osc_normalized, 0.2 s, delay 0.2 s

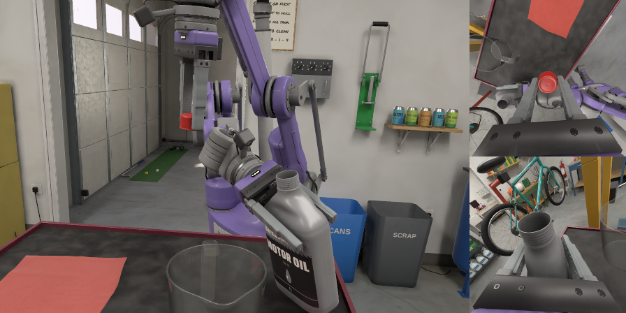R 365 538 158, 4 95 -30, 85 -19 -49, 58. L 438 332 296, -1 -8 -100, -17 -98 8, 39. Camera 768 816 371, -65 -73 -23, -75 65 4

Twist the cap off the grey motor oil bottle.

[-0.017, -0.009, -0.008, -0.019, -0.079, 0.001, -0.19, 0.000, 0.000, 0.000, 0.000, 0.000, 0.000, 0.99]
